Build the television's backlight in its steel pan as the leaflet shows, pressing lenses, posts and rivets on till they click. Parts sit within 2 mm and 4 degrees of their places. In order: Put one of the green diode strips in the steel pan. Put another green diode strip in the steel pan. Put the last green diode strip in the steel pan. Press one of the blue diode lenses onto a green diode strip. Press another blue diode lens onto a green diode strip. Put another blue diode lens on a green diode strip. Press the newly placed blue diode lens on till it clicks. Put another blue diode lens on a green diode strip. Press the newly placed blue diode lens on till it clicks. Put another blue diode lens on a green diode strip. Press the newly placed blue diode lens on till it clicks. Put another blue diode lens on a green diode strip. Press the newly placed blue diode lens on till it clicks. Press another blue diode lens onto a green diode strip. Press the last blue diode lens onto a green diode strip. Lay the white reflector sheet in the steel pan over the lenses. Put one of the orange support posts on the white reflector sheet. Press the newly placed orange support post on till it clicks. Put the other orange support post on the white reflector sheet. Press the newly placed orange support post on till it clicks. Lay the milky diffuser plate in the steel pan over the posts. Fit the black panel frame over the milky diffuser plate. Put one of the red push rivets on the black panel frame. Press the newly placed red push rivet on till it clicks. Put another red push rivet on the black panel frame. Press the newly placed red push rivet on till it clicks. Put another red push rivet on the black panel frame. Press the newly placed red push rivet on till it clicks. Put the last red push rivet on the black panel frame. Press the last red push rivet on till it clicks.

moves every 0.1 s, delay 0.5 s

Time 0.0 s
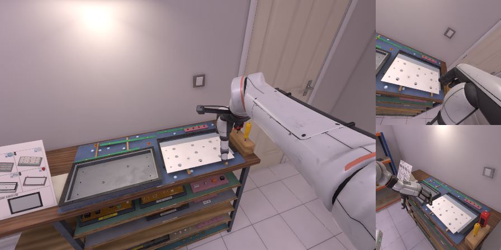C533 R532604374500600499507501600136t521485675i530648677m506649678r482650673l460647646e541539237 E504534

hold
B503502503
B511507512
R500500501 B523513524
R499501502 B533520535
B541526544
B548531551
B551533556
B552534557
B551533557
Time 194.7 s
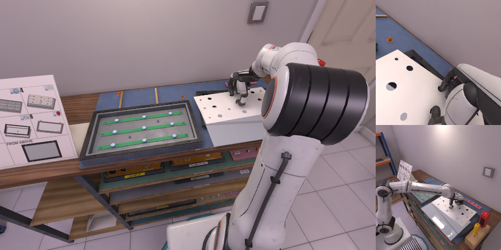C546 R559631419501600495478505597027t523533654i523601655m509562605r486557594l470555585e540538295 E489546

Rt501503498i501497498m500500499r500500498l500501499
Rt501504499m500500497r500501497l500501497
Rt501505499i501497499m500500496r500500496l501501497
Ri500497500m500500496r500501497l501500497
Rr500501497
Rm500500498
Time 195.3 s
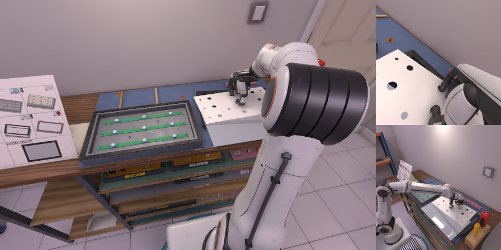C546 R559631419501600495478505597024t523535655i524598657m509562605r486557594l470555585e541538295 E489546

hold
hold
R499499499
R498494499
R494485497
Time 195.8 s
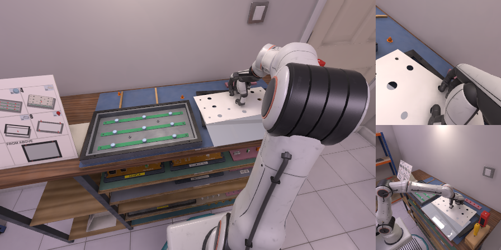C546 R559631419501600495478505597023t524536654i524598656m509562600r486558589l470556580e541538295 E489546

R487477494
R473475489
R460480484501501500500
R452487481
R450493480
R449497480
R450499480500500501500
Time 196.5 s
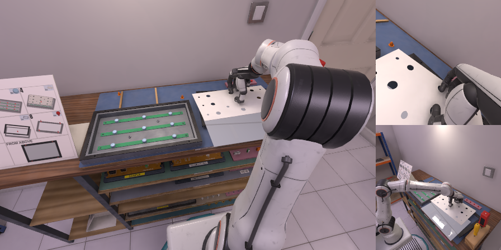C546 R556625418501600495478505597022t524537654i524598656m509562599r486558588l470556580e539537292 E489546

R450499481500501501500
R450499481
R450500480500500501500i501496499l500501499
R450500480
R450499480500500501500
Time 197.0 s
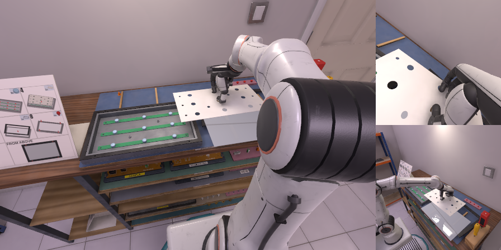C546 R531619408501600496479504598022t524537654i524598656m509562599r486558588l470556580e532533278 E489546

R450499481500501501500
R450499481
R450500480
R450500480500500502500
R450500481
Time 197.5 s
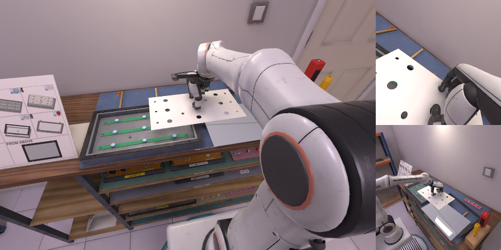C546 R503619398501600498480503598022t524537654i524598656m509562599r486558588l470557580e531532268 E489546

R451501481500500501500
R455502482
R462503485
R472504489500501502500
R486503494
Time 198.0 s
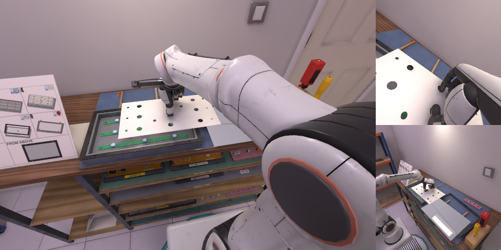C546 R476619388501600499482501598022t524537655i524598656m509562599r486558588l470557580e532532266 E489546

hold
hold
hold
hold
hold
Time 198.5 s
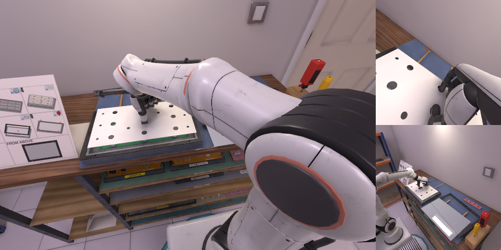C546 R453621380501600500483500598022t524536655i524597656m509562599r486558588l470557580e528532270 E489546

R502499500
hold
hold
hold
R502503501500499498500
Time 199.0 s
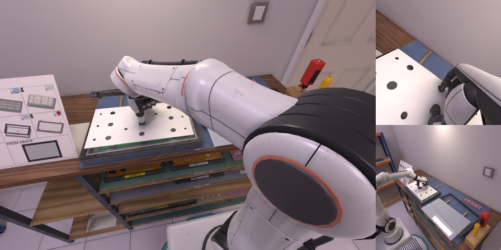C546 R452621379500600500483500599022t524536655i524597656m509562599r486558588l470557580e528532271 E489546

R502507501500499497500
R501509500
R501509500
R501509500
R501508500
R501506500
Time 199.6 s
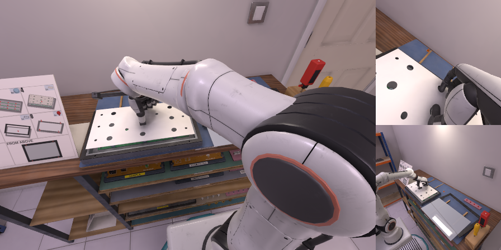C546 R453623380502600499482501598022t524536655i524597656m509562599r486558588l470557580e528532271 E489546

R501505499
R501505499
R501505499i500498499
Rt500501500i500499500
R501500500t500499500i500501500
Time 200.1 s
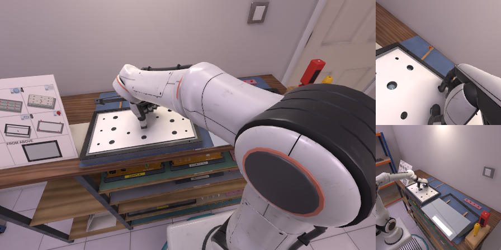C546 R453628380503600499482501598022t524536655i524597656m509562599r486558588l470557580e526533272 E489546

Rt500498500i500502500
Rt500497500i500503500
Rt500497500i500504501
Rt499496500i499504502
Rt499497501i499504503
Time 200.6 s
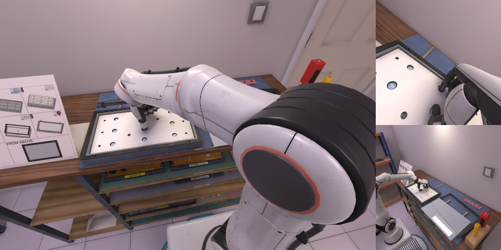C546 R453630380502600500482501598022t524536655i524597656m509562599r486558588l470557580e526533273 E489546

Rt500497501i499504503
Rt500499500
Ri499505502
Rt500501500
Rt500501500i499506502
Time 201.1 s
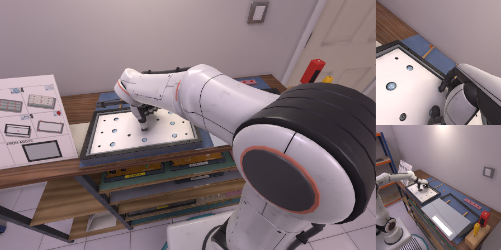C546 R453630380502600500482501598027t524532655i524600656m509562599r486558588l470557580e526533273 E489546

hold
hold
Ri499506502
hold
R501499500i498506503
R501498500
Ri499505502
R502500501
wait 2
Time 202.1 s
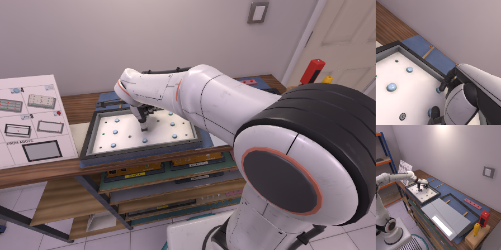C546 R452630380502600500482500598029t524532655i524601657m509562599r486558588l470557580e526533273 E489546

R498485502t499498505i498505506m500500501r500500501l500500501
R494470507500501500500t497494514i498512517m500500504r500500503l500500502
R484466518500502500500t498489519i499510517m500500505l500499503
R475474529t502488515i501503510r500500503l501499503
R468485536499502500500t503492507i501501503m500500502r500500503l500500502
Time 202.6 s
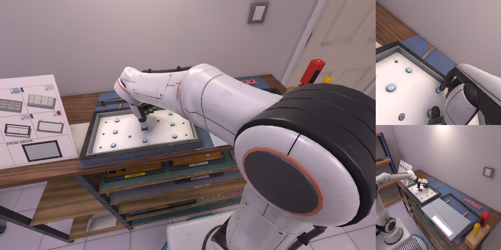C546 R453629380502600500482501598030t524532655i523605659m509562599r486558588l470557580e526533273 E489546

R465494540500503501500m500500502r500499502l501500502
R464499541500503501500t499498500r500499502
R464499540500503501500t498497500
R464499540t498498500
R465500540501502502500
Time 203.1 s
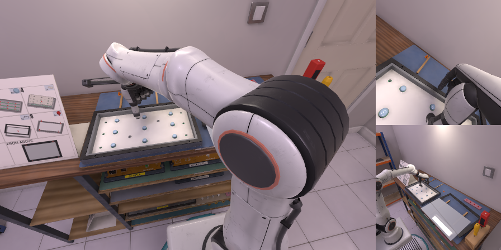C546 R444616389503600499484501599049t523519675i521616678m509562604r486558592l470556583e522534278 E489546

R467502537501503502500
R470503534
R476509527502502501500
R485517517
R493514509
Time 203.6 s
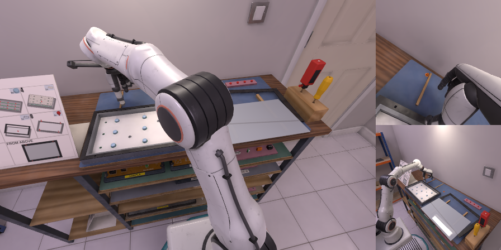C546 R424615411502600497489503599053t522515676i522618678m509562606r486557594l470556585e502545300 E489546

R498504503
hold
hold
R496506500
R493512500
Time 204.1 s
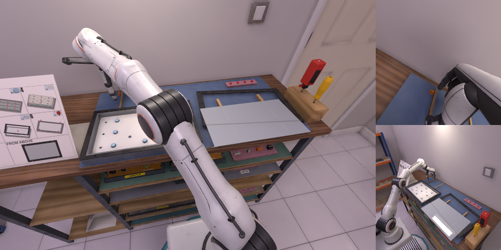C546 R411622425502600497493503600053t522515676i522618678m509562606r486557594l470556585e487563317 E489546

R495514500
R500510499
R502505499
R502502499
R502500496
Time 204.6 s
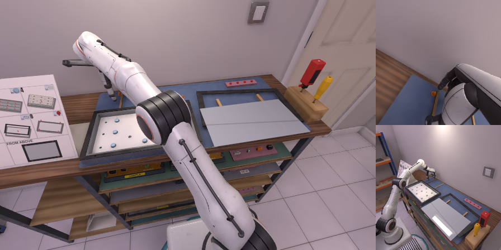C546 R409624426501600498493502600053t522515676i522618678m509562606r486557594l470556585e486565317 E489546

R503500492
R503500489
R504500489
R504500489
R503500489i499498500
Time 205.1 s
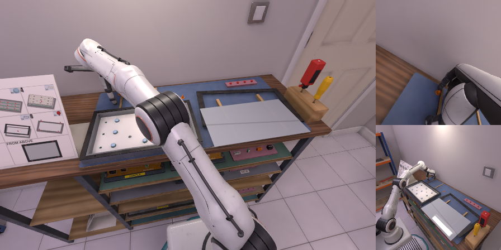C546 R409628426501600498493502600053t522515676i522618678m509562606r486557594l470556585e485565318 E489546

R503500490i499497500
R503499491i499496500
R502497495
R501493499t500502500i500496500
R500486502t500504500m500500499
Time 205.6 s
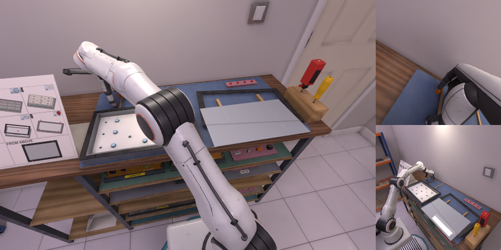C546 R410628421501600499493501600055t522515676i522620678m509562606r486557594l470556585e488560314 E489546

R499483502t500511500i501492500m500500497r499500497l500500498
R499488501t499501500i500499500m499500500r499500500l500499500
Ri500501500
Ri500504500m500500502
hold
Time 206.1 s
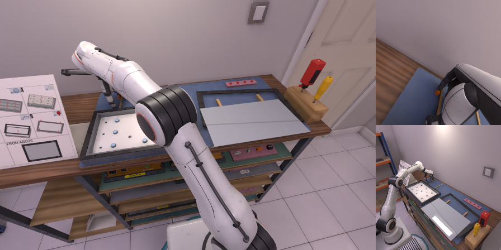C546 R410627419501600498493502600052t522516676i521616678m509562606r486557594l470556585e489558312 E489546

Rt500499500
hold
R501498499
hold
hold
hold
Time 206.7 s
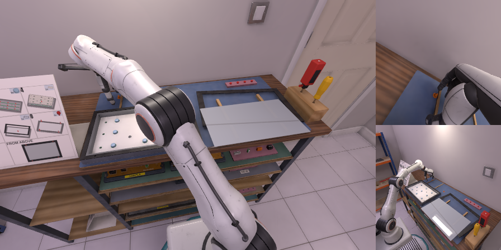C546 R409623419501600498493502600050t521517676i521615678m509562606r486557594l470555585e488559312 E489546

R501496501t501504498i500494494
R502494502t501509491i501489484
R502496503501499499500t502512481i502487480
R502500503501498498500t501507485i502490486
R502502504501497498500i502490494
R503502505502497498500t500506495i501490499
R503503505502497498500t501511496i501489500
R503504505502497498500t501511497i500495500
R503504505502498499500t501507499i500496500
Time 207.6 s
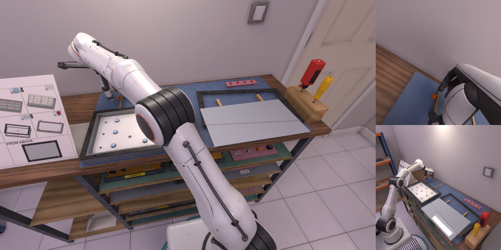C546 R410622420501600499492502600033t522528667i523603662m509562606r486557594l470555585e488560313 E489546

R503503505502498499500t501506499
R502502505502498499500t500497499i500497499
R502503504501498499500t500501498i501494497m500500497r500501497l500501498
R502502503501498499500t500502500i500500499m499500500r501500500l500501500
R502501503502498499500t500502500i500501500m500500501r500500501
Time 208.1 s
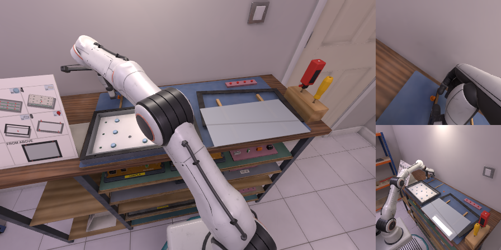C546 R411624423506600501486499599015t524539655i525588657m509562606r486557594l470555585e487561314 E489546

R502501502t501505499i501497499m500500499r500500499l501500499
R502501502501499499500t500502501i500501501m500500501r500500501l501499501
R502500501t500503500i500498500m500500499r500500499l501500500
Rt500501501i499503501m500500502r500500501l500500501
Rm500500501
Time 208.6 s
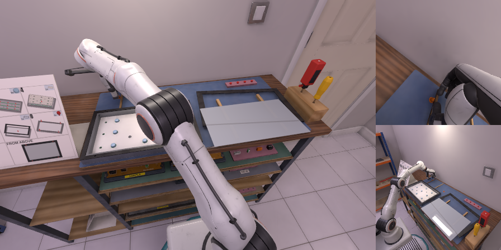C546 R411626426508600504483497598009t524543654i526584655m509562604r486557592l469556583e487562315 E489546

hold
R500500499
R498506499
R496511498
R497512498
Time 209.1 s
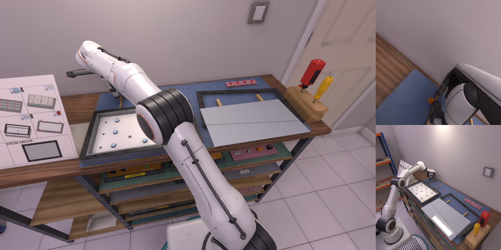C546 R412627427510599506481496598005t524547654i525586656m509562605r486557593l470556584e487562315 E489546

R499509499
R501505499
R501502499
hold
hold
Rt500505500i501495500
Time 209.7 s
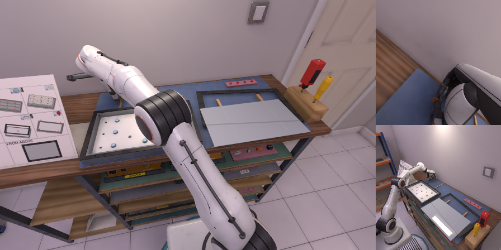C546 R410631427510599506481496598006t525547654i525587656m509562606r486557594l470556584e486563315 E489546

hold
Ri500495500
R501499499t500503500i500495500
Ri500495500
Rt500503500i501495500
Rt500500499i500499499m500500499
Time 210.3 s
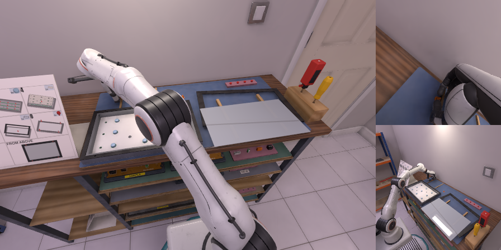C546 R410633427509599506481496598002t525550654i526584657m509562606r486557594l470556584e486563316 E489546

Rt501502498i501497498m500500497r500500497l501500498
Rm500499495r500500496l501500496
Rt501504498i501496498m500500495r500500496
Rt500505498m500500495r500500496l500501496
Rt501504499i500497499m500500495r500500496l501501497
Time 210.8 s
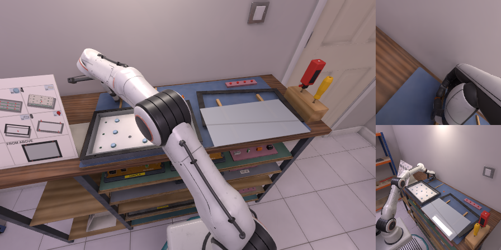C546 R410633427509599506481496598000t524552655i526579658m509561605r486557594l470556584e486563316 E489546

Rt501503499i500498499m500500496r500501496l500501497
R501497500m500501497l500501497
R501495500r499502498
R504488498l500500499
R507479494
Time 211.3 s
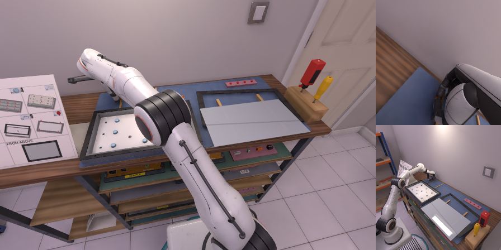C546 R410633427509599506481496598000t524552654i527579657m509561599r486557589l470556580e486563316 E489546

R516474488i500497499
R528477479i500498499
R537482473i500497499
R541488469
R542494468t501504498m500500499r500501499
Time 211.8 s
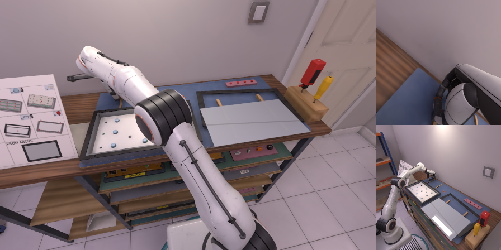C546 R411630426509599506481496598000t525552654i526579657m509562595r486558584l469558576e487562315 E489546

R543498467t501505498i501496498m500501498r500501498l501501499
R543499468m500501497r500501497l501501498
R543500468t501506498i501495498m500501497r500501497l500501497
R542500468t501506497i501494497m500501497r500501497l500501498
R542500468r500501498
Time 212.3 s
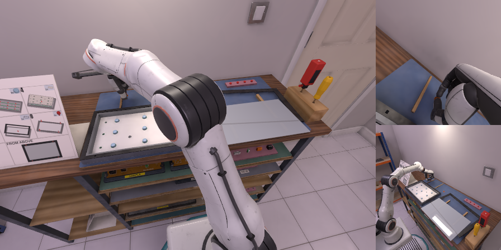C546 R427621414509599507481495598000t525552655i526579657m509562595r486559584l469557576e500546302 E489546

R543501469l500501499
R541503470m500500499
R535506474
R526509481
R516508488
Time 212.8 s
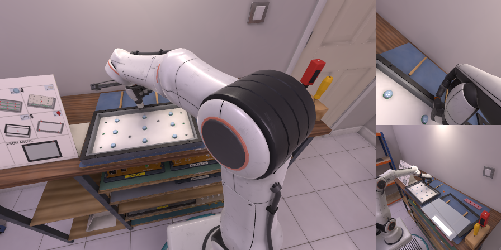C546 R450621396508599507481495598000t525552655i526579657m509564590r486560581l469559573e518535284 E489546

R507504495i501495498r499501499
Rt501505498i501496498
Rt501503499i500498499m500500501r500500501l501499501
Rm500499503r500499502l501498502
Rm500499504r500499503l501498503
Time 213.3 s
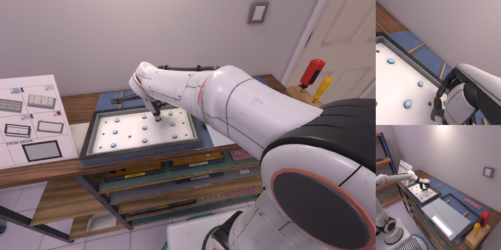C546 R468624383509599507481495598000t525552655i526579657m509564589r486561580l468560572e531532267 E489546

Rm500499504r500499503
hold
R501500500
hold
hold
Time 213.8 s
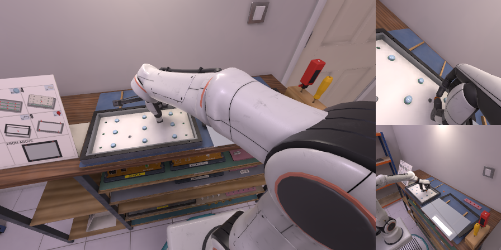C546 R469625382509599506481496598000t525552655i526579657m509563591r486560581l469558574e532532266 E489546

R501499500
R500500500m500500501r500500501l501500501
R496504499
R493508498
R495509498
R499507499
R501505499
R501504500
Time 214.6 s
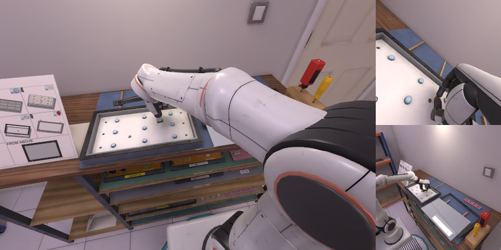C546 R469625383509599506481496598000t525553655i526579657m509563594r486559584l469558576e532532266 E489546

R501503500
R501503500
R501502499
R501502499
hold
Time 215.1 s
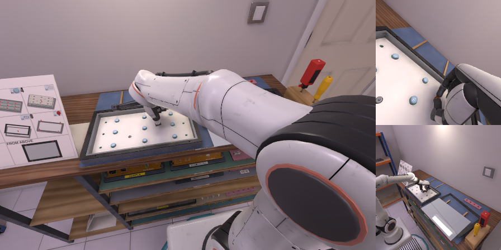C546 R467629382510599506481496598000t525553655i526579657m509562595r486559585l469558576e531532268 E489546

Ri501496498m500500499r500500499
Rt501504498m500500498r500501498l500501498
Ri501495498m500501497r500501497l500501497
Rt500504498i500496498l500501498
Rt500501500i500499500m500500501r500499501l500499501
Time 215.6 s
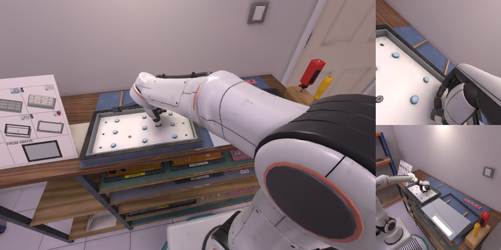C546 R467630382509599506481496598000t525553655i526579657m509563595r486559585l469558576e530532268 E489546

R501499499t500499500i500501500r500499502l500499502
R501495499499500502500t500498500i500502500
R502491499499500504500t500497500i500502500
R503488497500500504500t500497500i500503500
R504489494500500504500t500495500i499505500m500499504r500499503l501499503
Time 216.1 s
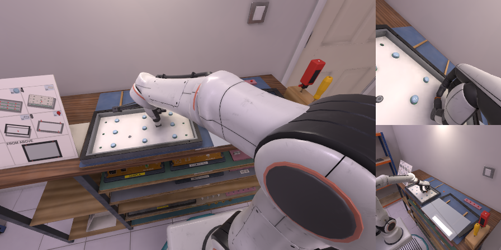C546 R467630382509599506481496598000t525553654i526579657m509563592r486560582l469559574e530532268 E489546

R506495489499500505500t500497500m500499508r500501505l501498505
R507500486499500504500m499500508r500500505l501499505
R504505490499500502500m499500507r499500504l501499505
R501509496m500500503r499500503l501500502
R501512500m500500503r500500503l500500502
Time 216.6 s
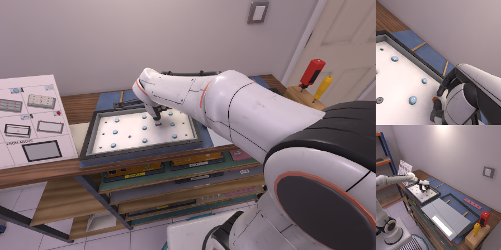C546 R467627381505600505481496598002t525550654i526583657m509563594r486559584l469558576e532532266 E489546

R501516500r500499502l500500502
R501520499i499503502
R502523498i499505504r500499501l501500501
R502523497i499506506r500499501
Ri498507509
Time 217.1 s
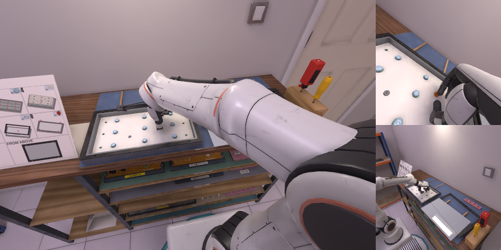C546 R468628377500600505481495598005t525547654i526585655m509561603r485559591l470556583e535533261 E489546

R502514496i498508510
R501506496i497509511
R501499497i497509511
R501493499i498509509
R501494500498500499500i498508506
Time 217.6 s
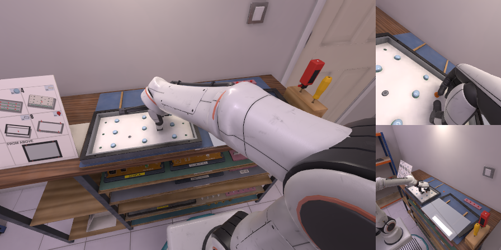C546 R468630378498600507481493598004t525547654i527582650m509562605r486557593l470556585e535533262 E489546

hold
R501500501i499502500
Ri500501498
R502499502500501500500i500500498
R506494510500504500500i500499497
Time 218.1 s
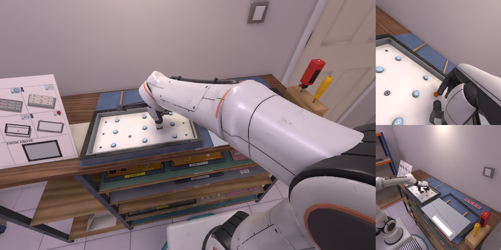C546 R468626377499600505481495598007t525547654i524590662m509562605r486557594l470556585e536533260 E489546

R511488520500508500500i501496497
R516489529500513500500i501496497
R519494534500515500500
R521497537500516500500
R521498538500517500500
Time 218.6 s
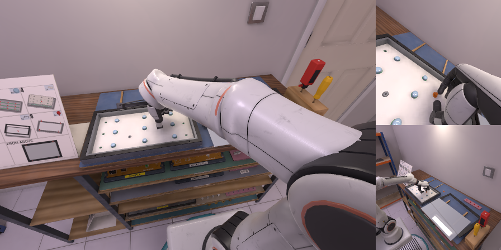C546 R469626377500600504482496598008t525547654i524591660m509562605r486557594l470556585e536533261 E489546

R521499538501517499500
R521499538501517499500
R521500538501517499500
R521502538501516499500
R520504537501516499500
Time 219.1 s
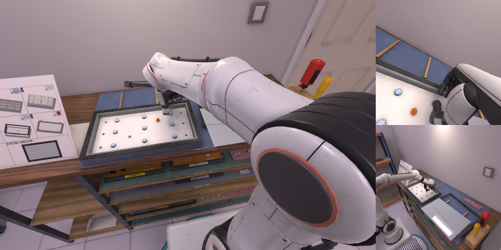C546 R478622395500600503508497600006t525547654i525587657m509562605r486557594l470556585e530532270 E489546

R519506534501515499500
R514510526502512499500
R511512518502508499500
R506507509501504499500
hold
